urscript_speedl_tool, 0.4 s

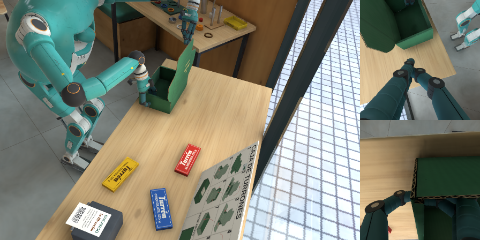R -45 936 1038, 29 95 -10, 33 0 94, 4, tips 0 -12 129, 12 10 126, -12 10 129. L 101 777 1377, -16 86 -47, -73 22 65, 0, tips 0 -17 141, 12 -19 157, -12 -19 157. Base. Camera 959, 7 70 71, 100 -10 0

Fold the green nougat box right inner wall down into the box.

speedl(in_tool([0.000, 0.000, 0.000, 0.00, 0.00, 0.00]), a=5) # right
rq_move(254) # right
set_thumb([0.000, 0.000, 0.000]) # right
set_index([0.000, 0.000, 0.000]) # right
set_middle([0.000, 0.000, 0.000]) # right
speedl(in_tool([0.000, 0.000, 0.000, 0.00, 0.00, 0.00]), a=5) # left
rq_move(255) # left
set_thumb([0.000, -0.007, -0.006]) # left
set_index([0.000, 0.000, 0.000]) # left
set_middle([0.000, 0.000, 0.000]) # left
set_base([0.016, -0.025, 0.038])
